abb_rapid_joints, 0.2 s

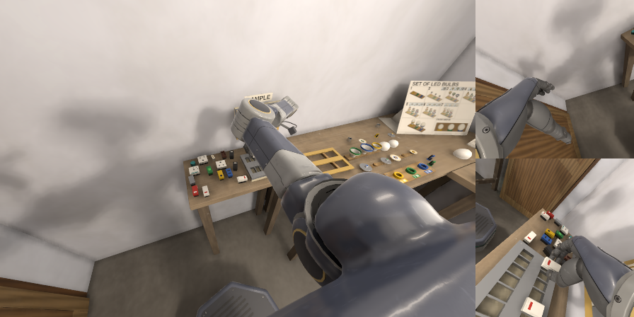R joints 17 94 112 51 -78 -108 -142, 507 -417 91, 8 9 -99, 22 97 11, 17, tips 15 31 124, 24 64 125, 6 63 125, -10 42 56, -22 41 51. L joints 83 93 -46 114 92 -97 32, 390 322 315, 0 0 -100, -100 0 0, 96, tips 15 12 123, 21 -106 124, 4 -106 125, -13 -107 122, -28 -104 102. Torso joints 522. Base. Head -35 45. Camera 101 -46 586, 58 -40 -70, -57 -82 0
T_ROB_R: MoveAbsJ [17.0,93.5,112.4,50.8,-78.4,-107.9,-142.0], vmax, fine, tool0;
T_ROB_R: g_MoveTo 17.2;
T_ROB_R: Set_thumb [15.2,31.2,124.4];
T_ROB_R: Set_index [24.1,63.6,125.4];
T_ROB_R: Set_middle [6.4,63.1,125.2];
T_ROB_R: Set_ring [-9.7,42.1,56.0];
T_ROB_R: Set_little [-21.8,41.1,50.9];
T_ROB_L: MoveAbsJ [83.0,93.4,-45.8,114.0,91.8,-97.4,31.7], vmax, fine, tool0;
T_ROB_L: g_MoveTo 96.0;
T_ROB_L: Set_thumb [15.1,12.0,123.1];
T_ROB_L: Set_index [21.1,-105.7,124.2];
T_ROB_L: Set_middle [4.0,-106.2,125.3];
T_ROB_L: Set_ring [-12.5,-106.9,121.5];
T_ROB_L: Set_little [-28.1,-104.4,102.2];
Set_torso [521.8];
Set_base [0.0,0.0,0.0];
Set_head [-34.6,44.6];

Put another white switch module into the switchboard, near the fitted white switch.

T_ROB_R: MoveAbsJ [23.8,91.5,113.0,41.5,-77.2,-107.5,-139.4], vmax, fine, tool0;
T_ROB_R: g_MoveTo 2.5;
T_ROB_R: Set_thumb [16.1,48.1,119.1];
T_ROB_R: Set_index [22.2,56.4,123.5];
T_ROB_R: Set_middle [6.3,54.3,122.2];
T_ROB_R: Set_ring [-9.8,42.3,55.9];
T_ROB_R: Set_little [-21.2,40.4,51.5];
T_ROB_L: MoveAbsJ [83.1,93.3,-46.0,114.0,91.7,-97.3,31.6], vmax, fine, tool0;
